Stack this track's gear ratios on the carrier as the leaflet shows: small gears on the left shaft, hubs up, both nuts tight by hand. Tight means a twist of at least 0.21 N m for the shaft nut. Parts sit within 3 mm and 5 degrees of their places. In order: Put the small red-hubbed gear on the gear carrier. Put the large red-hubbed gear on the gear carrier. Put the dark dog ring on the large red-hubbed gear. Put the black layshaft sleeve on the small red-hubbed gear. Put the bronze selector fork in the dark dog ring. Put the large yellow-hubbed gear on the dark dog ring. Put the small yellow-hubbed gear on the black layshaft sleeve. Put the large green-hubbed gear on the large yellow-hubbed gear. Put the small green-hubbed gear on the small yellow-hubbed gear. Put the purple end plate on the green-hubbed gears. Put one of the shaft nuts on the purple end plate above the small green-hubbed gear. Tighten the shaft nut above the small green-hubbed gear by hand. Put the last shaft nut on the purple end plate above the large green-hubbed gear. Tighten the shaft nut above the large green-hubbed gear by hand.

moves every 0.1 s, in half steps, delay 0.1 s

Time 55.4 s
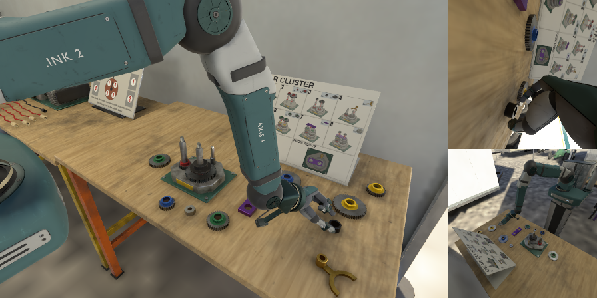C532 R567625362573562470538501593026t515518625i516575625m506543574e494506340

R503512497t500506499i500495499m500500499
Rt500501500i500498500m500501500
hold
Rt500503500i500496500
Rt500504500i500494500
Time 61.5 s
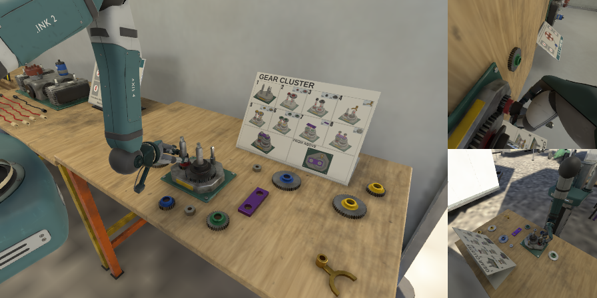C532 R465613420576550541452500588015t515526624i515566625m506545563e445496385

hold
Rt501508498i501493498
R498498499t501500500i500499500
Rt500498500i500502500
Rt500496500i500504500
Rt500494500i500507500m500500502
Rm500499506
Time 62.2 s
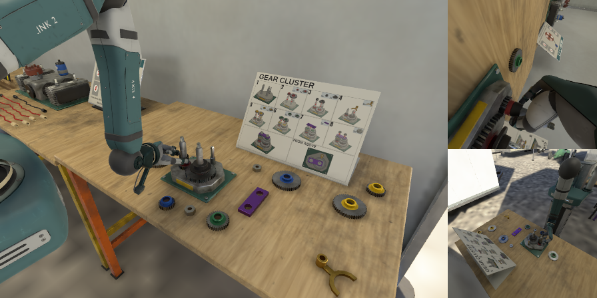C532 R465613420576550541452500588022t515521625i515571625m506545564e444496385

Rt500498500m500498508
Rm500499507
Rm500500505
hold
hold
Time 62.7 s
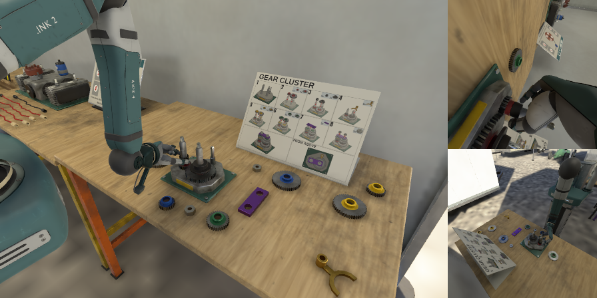C532 R465613420576550541452500588025t515519625i515575626m506544573e444496385

R503468499t500504499i500496499
R506434496499502502500t501509499i501492499m500500499
R510412493499504502500t500503500i500497500m500500501
R516406490499506502500t501507499i501493499m500500499
R531422479500510504500t500497500i500502500m500500501
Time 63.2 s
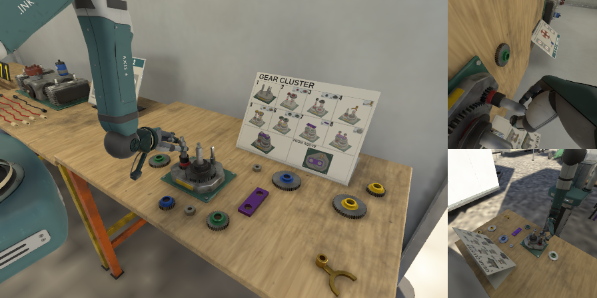C532 R466599419576551540454500589017t516525624i515570625m506544574e443483379

R551448466498518508500
R569470455498524510500t499495501i499504501
R582484445497528512500
R585498440497530512500
R586510438497532512500
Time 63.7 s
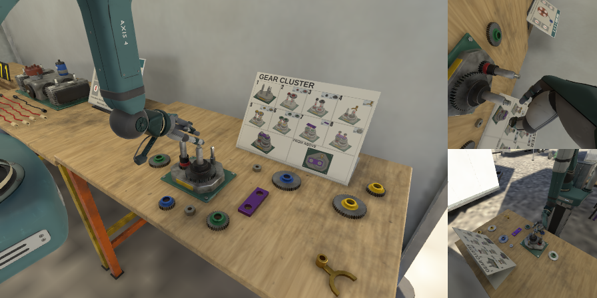C532 R484589406578559521475499597021t515521625i515572626m506544574e450467362

R586522438499532513500
R582528436499530511500
R581530434499530511500
R579532433499530511500
R577532432499530511500
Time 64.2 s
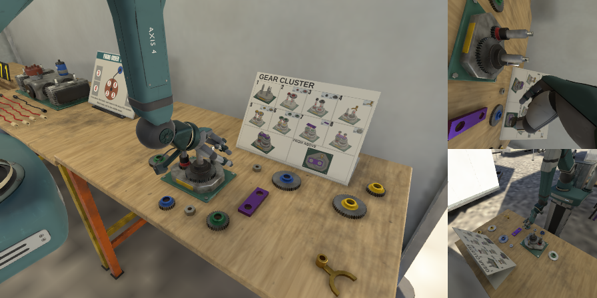C532 R505596388574568498504498600021t515521625i515572626m506544574e463470355

R577532432501530512500
R576532429501530512500
R574532429502530510500
R573532428502530510500
R573530426502530510500
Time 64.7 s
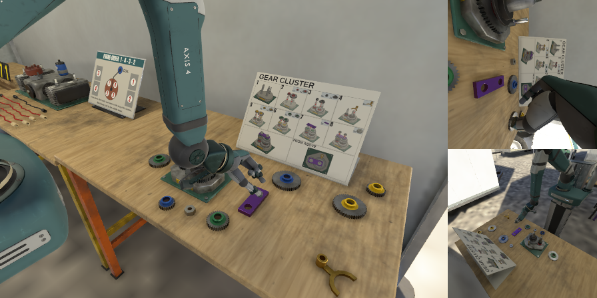C532 R525606369563575480532498595021t515521625i515572626m506544574e476476346

R572530425502528510500
R570532424504528511500
R568532423504528511500
R563532425504526511500
R551526436503522508500
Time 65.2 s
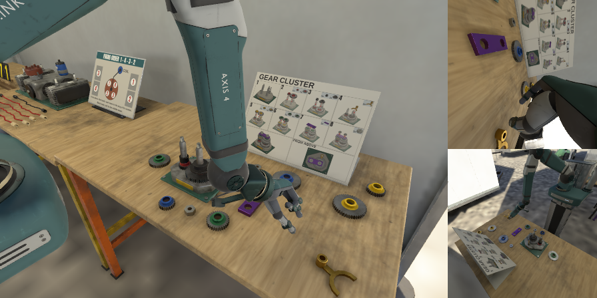C532 R543615349548582468556500583021t515521625i515572626m506544574e487483334

R540520452502516505500
R521510472501508503500
hold
hold
hold
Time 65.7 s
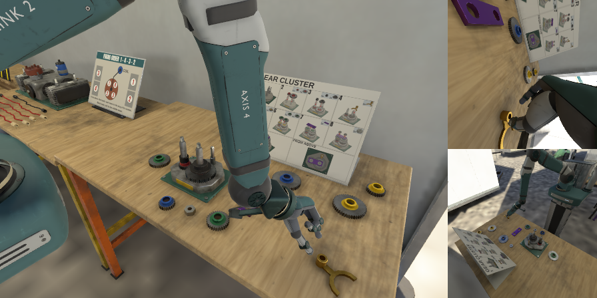C532 R548617342543583465562500578021t515521625i515572626m506544574e489486330

R510514492501502498500
R519526482501504498500
R520532481500504500500
R518530484500504500500t500505500i500495500
R511526490t500506499i500495499
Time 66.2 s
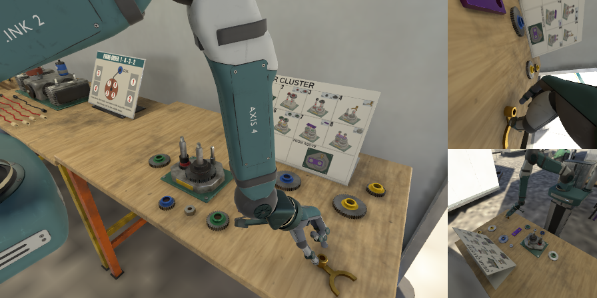C532 R552624338542583464565500576020t515522625i515571626m506544574e493492328

R505522494500502500500t500504500i500496500
R503512497t500504499i500496499
Rt500499500i500501500
Rt500504499i500496499m500500499
Rt500503500i500497500m499500500
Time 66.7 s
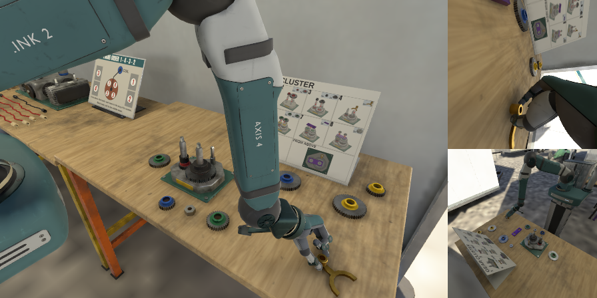C532 R553627337542583464565500576013t515527624i515567625m506544574e494495328

hold
Rt500498501i500502501m500500501
Rt500502499i500497499m501500500
Rt501507498i501493498m500500497
Rt501512497i502488497
R500500500502502501500m500500497
R503498499506508507500m500500497
R503498499512514512500m500500497
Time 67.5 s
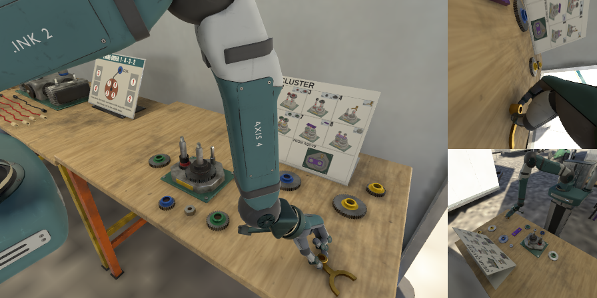C532 R553627337541584464566500575008t515530624i516563625m506544571e494494328

R504498500517520516500m500500497
R505498498518524517500m500500497
R503498497520526518500
R503498497521528516500m500500497
R504498495520528514500
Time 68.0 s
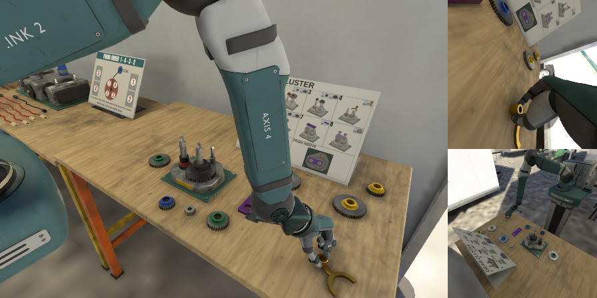C532 R553627337521594472581500559008t515530624i516563625m506544566e493492326

R504498495520530514500
R503498497521530512500m500501498
R502498496520530509500
R502500496521530507500
R502500496521530507500
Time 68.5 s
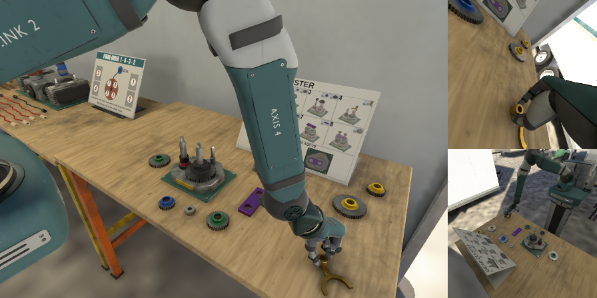C532 R553626337504599488594500534009t515530624i516563625m506545563e494492324

R500500496522530506500
R501500494521530503500
R501500494521530503500t503510497
R500500496523532504500
R500500496522532501500
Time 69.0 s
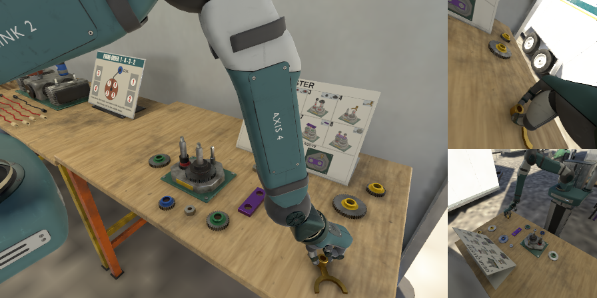C532 R553626337500600508600500505008t515530624i516563625m506545563e494492322

R498500495522530499500
R497500497523530497500
R499500497522528495500
R497500497520522496500
R497500497514518498500
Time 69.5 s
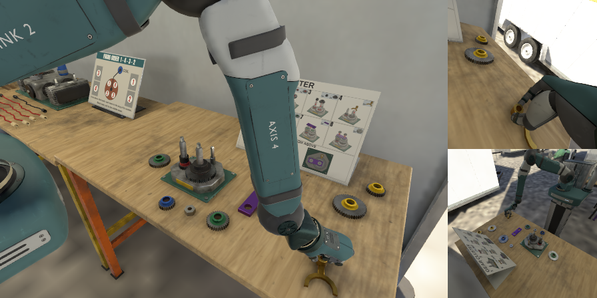C532 R553626336507596528598500478008t516531624i516563625m506545563e495493321

hold
R501498498503502499500t501507498i500493498
Rt500502499i500498499
Rt500499500i500501500
R500500500500500500500t500497500i501503500
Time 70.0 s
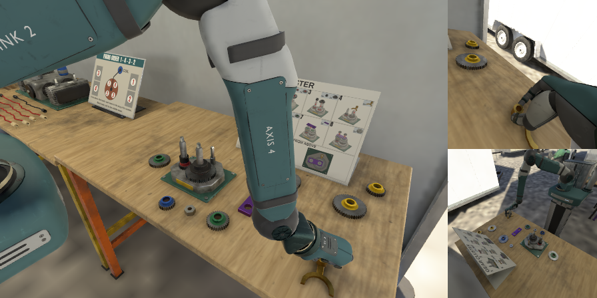C532 R553626336509594532596500472010t516530624i516564625m506545563e495493321

Rt500495500i500505500
Rt500493500i500507500m500499505
Ri499505500m500498507
Rm500498507
Rm500500506
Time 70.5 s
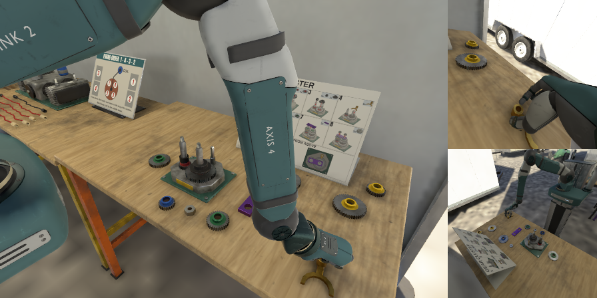C532 R553626336509594532596500472020t515522624i515571625m506543568e495493321

Rt500500501m500501504
Rm500500502
Rm500501502
hold
R500498500
R499498502493492501500
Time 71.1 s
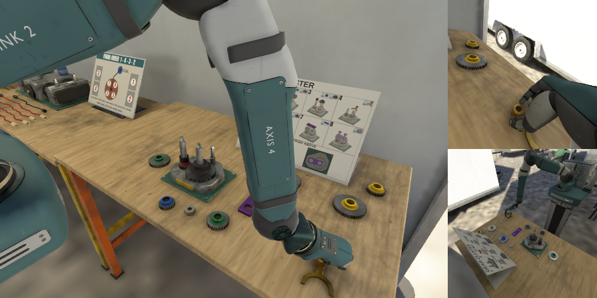C532 R553626336509594532596500472021t515522625i515572625m506544574e495493321

R501496503485482504500
R503494503480476504500
R503494503479474503500
R502496505477472503500
R500496504478470501500
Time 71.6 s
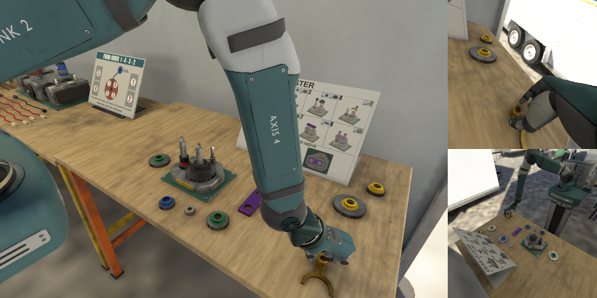C532 R553625336501599516600500494021t515522625i515572625m506544574e494491322

R499496506478470499500
R499496506478470499500
R500498504479470497500
R500500504479470497500
R500500504480470495500
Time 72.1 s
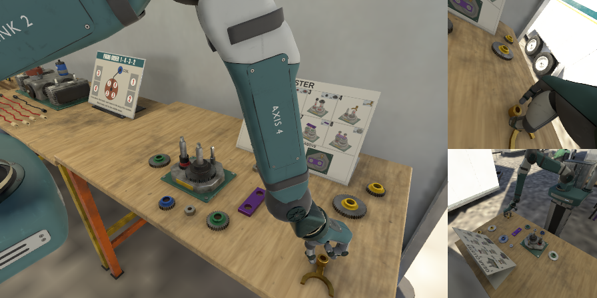C532 R553625337501600496597500522021t515522625i515572625m506544574e493490323

R498500504481470494500
R496502505479470493500
R496502505480470491500
R498504505480472491500
R498506504481472489500
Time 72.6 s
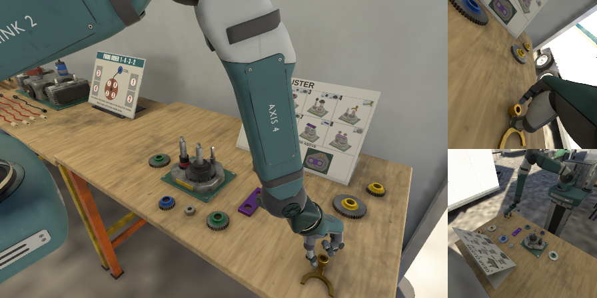C532 R553625337512597479587500549021t515522625i515572625m506544574e493491325

R497506503480472486500
R495506502480474486500t500505500i500496501
R495506502483478488500
R497504503489484491500i500496500
R499502502494492495500t500505499i500495499m500500499
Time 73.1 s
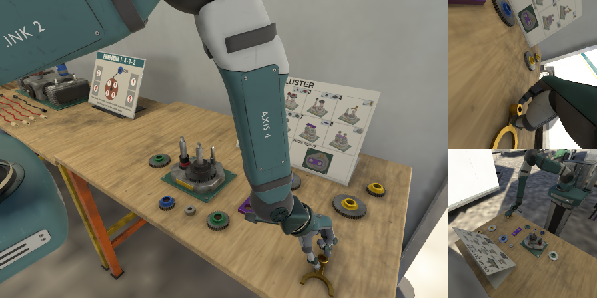C532 R553626337529590468574500567015t516527625i515568626m506544574e493493327

Rt499500500i500499500m500499500
R500500500
Rt500504500i500495500m500500501
hold
Rt500505500i500493500
Rt500502499i500496499
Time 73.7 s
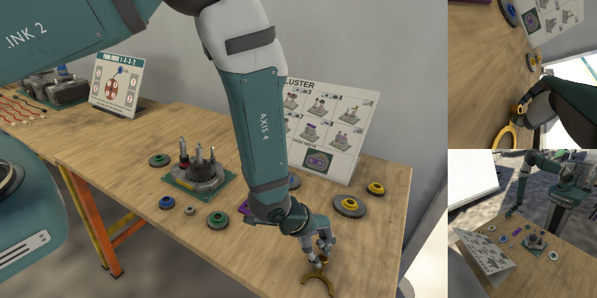C532 R553626337530590467574500568009t515530625i515565626m506543574e494493327

Rt500507498i501492497m500500498
Rt501512496i502488495m500500497
Rt501513496m500500497
R501498498506508505500m500500497
R503498499511516509500m500500497
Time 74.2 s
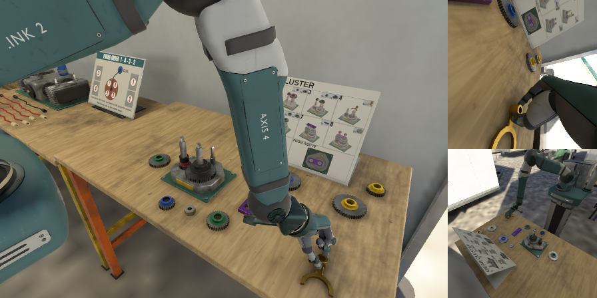C532 R553627337529590468574500567008t515530624i515563625m507544572e494493327

R505498498517522512500t501512497i502488497m500500497
R503498497518526513500m500500497
R503498497520528514500
R503498497519528511500m500500497
R502498496520528509500
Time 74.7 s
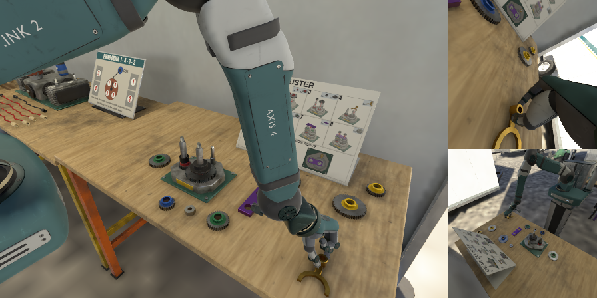C532 R553626337512597479587500549008t514530624i516563625m507544567e493492325

R502498496520528509500m500500497
R502500496520528509500
R502500496519530506500
R500500496520530505500t503512497m500501498
R500500496520530505500
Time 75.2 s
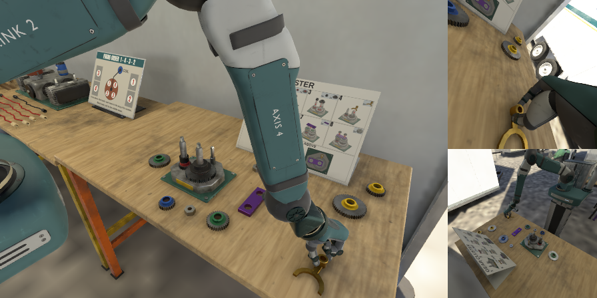C532 R553626337501600496597500523008t514530624i516563625m507544564e494492323

R500500496521530503500
R500500496522530501500
R500500496520528500500
R500500496521528498500
R497500497522528499500
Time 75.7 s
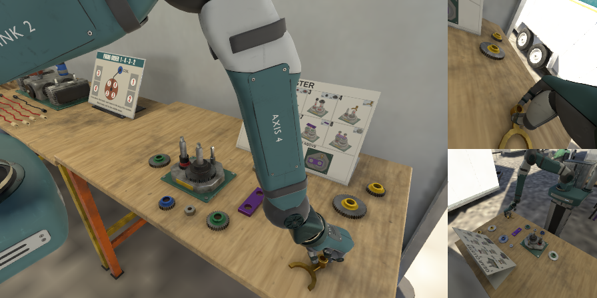C532 R553626337501599515600500495009t515530624i516563625m507545562e494492322

R497500497523528497500
R498502495522528495500
R498502495522526495500
R497500497520522496500
R498500499515516496500
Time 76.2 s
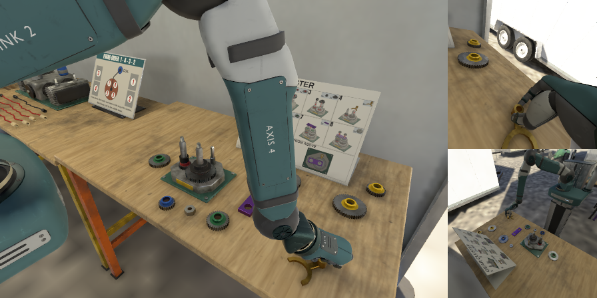C532 R553626336511593534595500470009t515530624i516563625m507545562e495494321

R498500499508508497500
R500498500t501509498i501491498
Rt500503499i500497499
R500498500t500499500i500501500
Rt500497500i500503500
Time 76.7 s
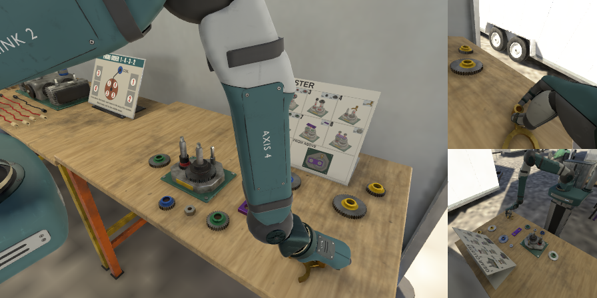C532 R553626336514591538594500465010t515530624i515564626m507545562e495494321

Rt500495500i500505500
Rt500492500i500508500m500499505
Rt500494500i500506500m500499506
Rt500497500i500503500m499500507
Rm499500506
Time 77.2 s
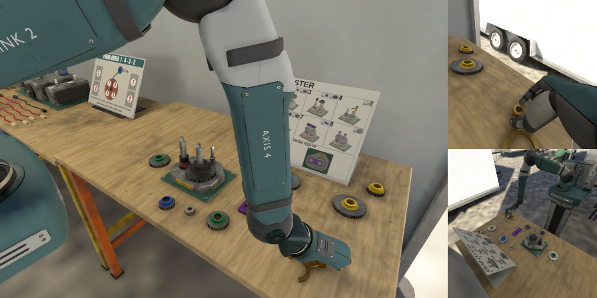C532 R553626336514591538594500465021t515522624i515572626m507544568e495494321

Rm500500505
Rm500499503
Rm500500502
hold
hold
R500498500493494501500
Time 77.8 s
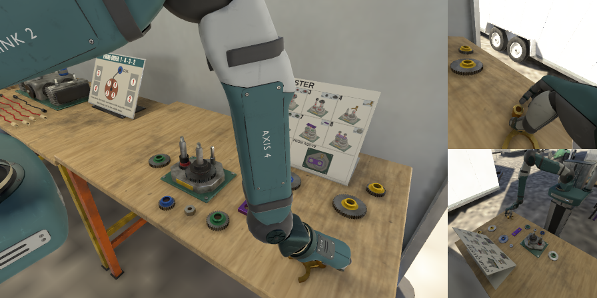C532 R553626336514591538594500465021t515521624i515572626m506543574e495494321

R502494501488486503500
R503492503482480505500
R503494503480476506500
R503496503480476504500
R501498503480474504500
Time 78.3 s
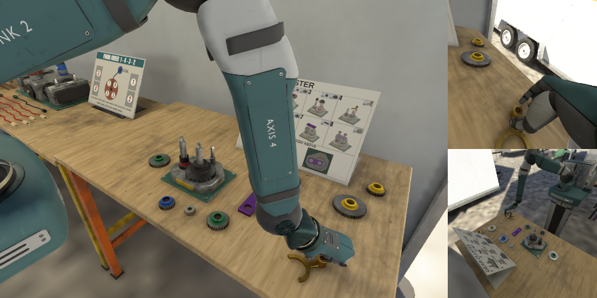C532 R553625336505597524598500482021t515522624i515572626m506543574e494491321

R500500504479474502500
R500502504479474502500
R500504504480474500500
R500506504482474501500t501505500i500495500
R501506503485480500500t500504499i500495499
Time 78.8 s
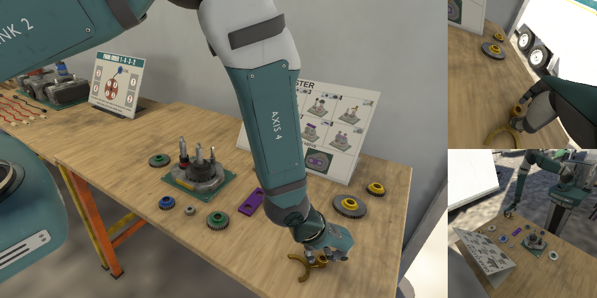C532 R553626337500600506600500507020t515523624i515571626m506543574e494491322

R501504503489486499500t500504500i500495500
R499502502494492499500t500503499i500496499
Rt500501500i500499500
Rt500503500i500496499
Rt500502501i500497501
Rt500503500i500497500
Rt500504500i500502500
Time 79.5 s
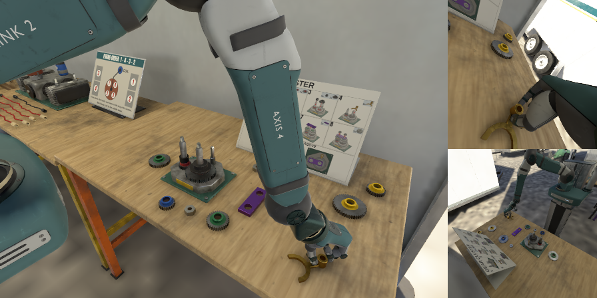C532 R553626337500600501599500515010t515530624i515566625m506544574e494492323

Rt500501499i500497499
Rt500505499i500493499m500500499
Rt500504499m500500497
hold
Rm500500497
Rt501505499i501494498m500500497
Rm500500497
Rm500500497
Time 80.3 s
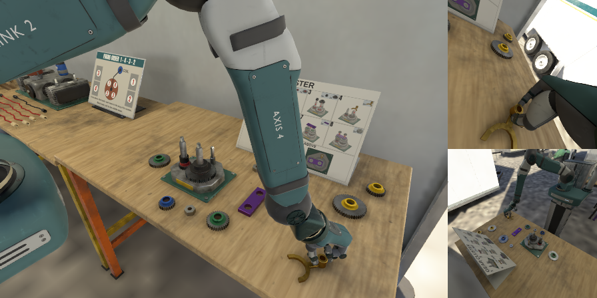C532 R553626337500600501599500514009t515529624i515563625m506544569e494492323

R499496502500500500500t500506498m500500497
R492474514500496500500m500500497
R481450531500494500500t500507498i501494498
R471438553500488500500m500501498
R461440570500484500500t501509498i501493498m500501498
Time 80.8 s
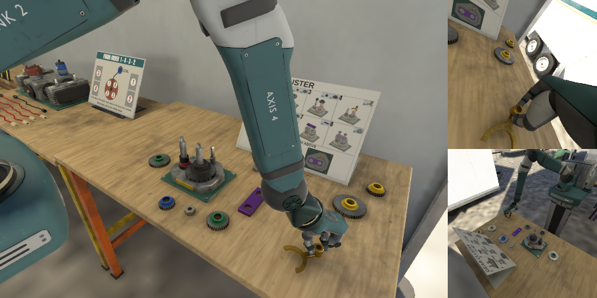C532 R549618343500600501598500520009t515529624i516562625m506544565e489484326

R455444579500482500500t501510498i501492498
R452446581502482501500t501511498i501490498m500500499
R448450584502482501500t501511497i501489497
R448452584501480503500t501511497i502488497
R446454585499480502500
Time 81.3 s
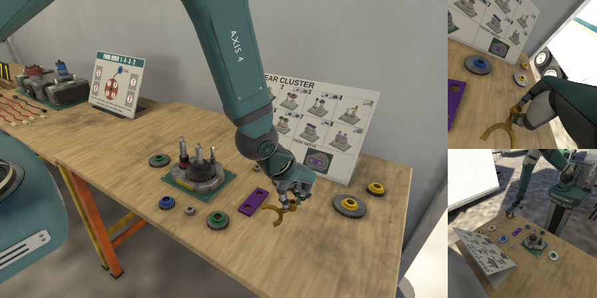C532 R537603364500600502593500536009t515530624i515562625m506545563e477471335

R443456586502480501500
R441460585502480501500
R441464585500478500500
R439466586500478500500
R436468587501478503500
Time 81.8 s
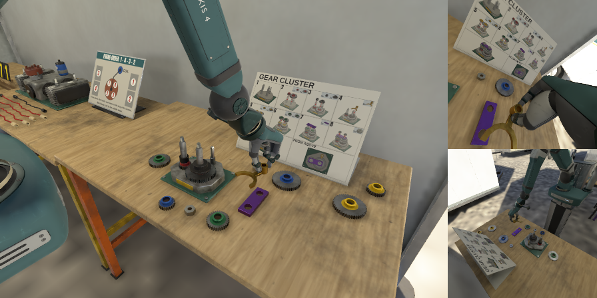C532 R522593386500600502584499554009t515530624i516562626m506545563e465463343

R432472586501478503500
R432476586502478501500
R429480584502478501500
R429482584502478501500
R427486583500478500500
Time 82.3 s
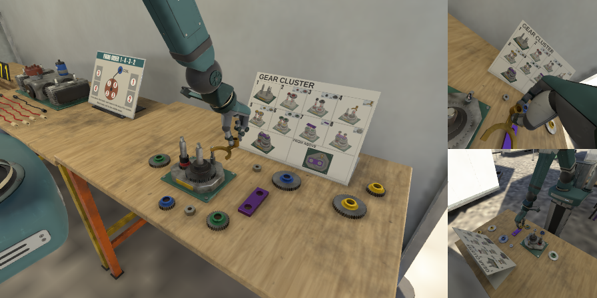C532 R504587408499600502571499570009t515530624i516562626m506545563e454460350

R428492579499478502500
R438496568501482503500
R451500550502488501500
R472500527502492501500
R489500510
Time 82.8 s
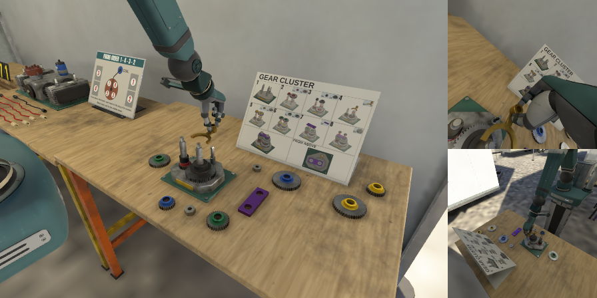C532 R490586423498600502560500580009t515530624i516562626m506545563e448461356

hold
hold
hold
hold
R499520497
R500544496502502501500
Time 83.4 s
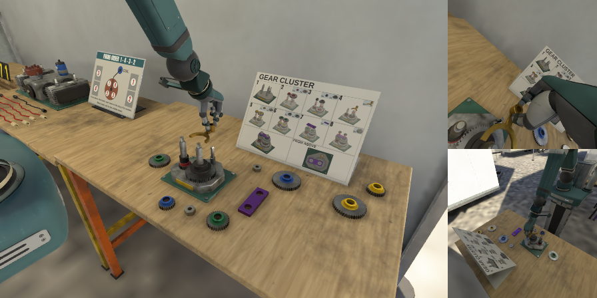C532 R490586424498600502560500580009t515530624i516562626m506545563e449462357

R501560498
R500560500
R500548500
R500534500
R501528498
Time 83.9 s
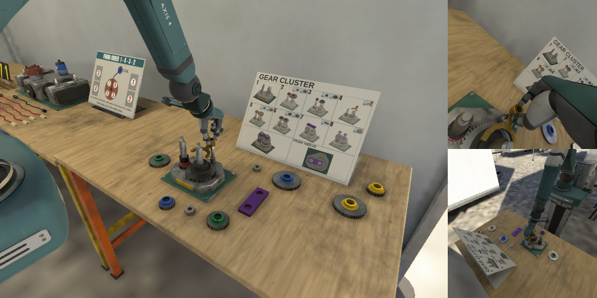C532 R490601423497600503561499579009t515530624i516562626m506545563e454471364

R501528498
R501522498501506503500t502512497
R501514498504508506500
R500508500500502500500
R499502502495492496500
